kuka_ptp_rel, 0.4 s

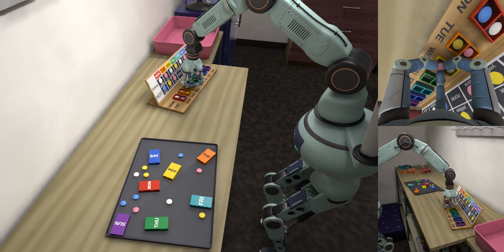R joints 21 46 79 4 45 -19, 546 -217 31, 3 -1 -100, 100 -8 4, 12, tips 0 -15 132, 12 6 132, -12 6 132. Torso joints 272. Base. Camera 305 907 741, 17 -75 -64, -98 -22 0

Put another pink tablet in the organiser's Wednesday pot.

PTP_REL {A1 0.00, A2 -0.03, A3 0.05, A4 0.00, A5 -0.03, A6 0.00}
GRIP(15.0)
SET_thumb({thumb_x 0.0, thumb_y -5.1, thumb_z 1.8})
SET_index({index_x 5.0, index_y 3.2, index_z 2.1})
SET_middle({middle_x -4.5, middle_y 3.7, middle_z 2.1})
